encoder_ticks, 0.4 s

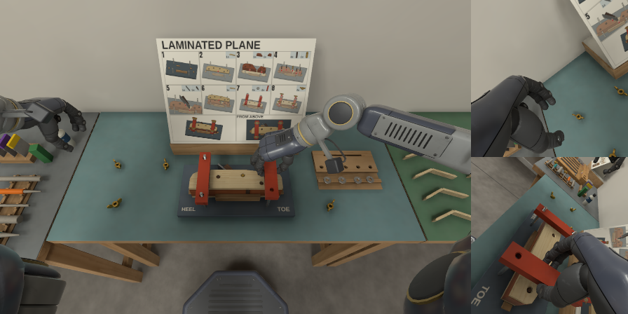R joints 52 79 -102 102 106 -52 -50, 401 -90 138, 0 3 -100, 0 100 3, 27, tips 15 24 125, 24 66 126, 6 66 125, -10 42 56, -22 42 51. L joints 89 63 -68 113 63 -83 12, 430 377 242, 0 0 -100, -100 1 0, 43, tips 15 -18 125, 24 -75 126, 6 -76 125, -10 -40 66, -21 -39 59. Torso joints 679. Base. Head 0 57. Camera 103 1 666, 54 0 -84, 0 -100 0
2640,2951,885,3205,3255,1456,1476,27,15,24,125,24,66,126,6,66,125,-10,42,56,-22,42,51,3057,2769,1278,3336,2765,1104,2188,43,15,-18,125,24,-75,126,6,-76,125,-10,-40,66,-21,-39,59,679,0,0,2048,2049,2699

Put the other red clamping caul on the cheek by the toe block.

2637,2937,885,3189,3265,1445,1450,12,16,41,121,23,58,124,6,59,122,-11,43,56,-22,42,51,3057,2769,1278,3336,2765,1104,2188,43,15,-18,125,24,-75,125,6,-75,125,-10,-40,66,-21,-39,58,679,0,0,2048,2049,2699
